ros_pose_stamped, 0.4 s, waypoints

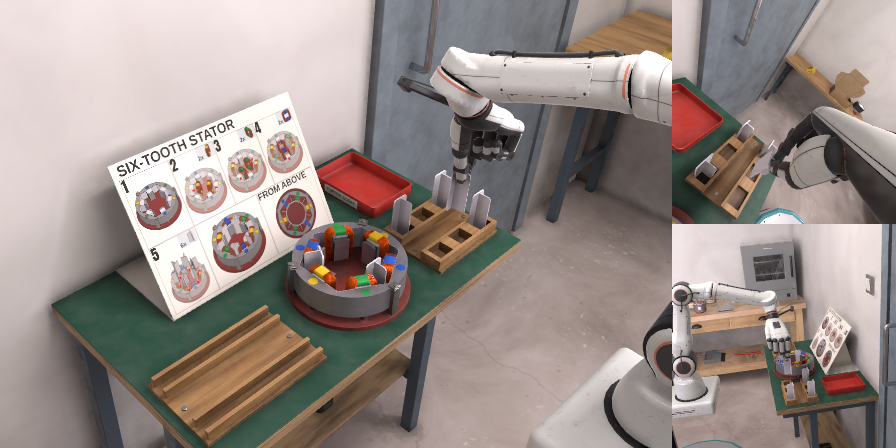R 559 -84 192, 0 -1 -100, 17 -99 1, 0, tips 29 57 177, 30 75 177, 8 57 91, -14 53 84, -30 54 77. Base. Camera -103 924 961, 56 -56 -61, -68 -73 4
pose: {position: {x: 0.5594, y: -0.0841, z: 0.1923}, orientation: {x: 0.996, y: 0.085, z: -0.001, w: 0.003}}
gripper: {position: 0.0000}
thumb: {thumb_x: 0.0291, thumb_y: 0.0571, thumb_z: 0.1769}
index: {index_x: 0.0302, index_y: 0.0754, index_z: 0.1768}
middle: {middle_x: 0.0075, middle_y: 0.0573, middle_z: 0.0911}
ring: {ring_x: -0.0139, ring_y: 0.0535, ring_z: 0.0842}
little: {little_x: -0.0300, little_y: 0.0537, little_z: 0.0773}
base: {forward: 0.0000, left: 0.0000, turn_left: 0.000}

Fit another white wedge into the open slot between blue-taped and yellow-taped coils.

pose: {position: {x: 0.5743, y: -0.0060, z: 0.1900}, orientation: {x: 0.955, y: 0.295, z: 0.001, w: 0.000}}
thumb: {thumb_x: 0.0306, thumb_y: 0.0666, thumb_z: 0.1739}
index: {index_x: 0.0294, index_y: 0.0673, index_z: 0.1740}
middle: {middle_x: 0.0075, middle_y: 0.0573, middle_z: 0.0910}
ring: {ring_x: -0.0144, ring_y: 0.0536, ring_z: 0.0837}
little: {little_x: -0.0297, little_y: 0.0540, little_z: 0.0785}
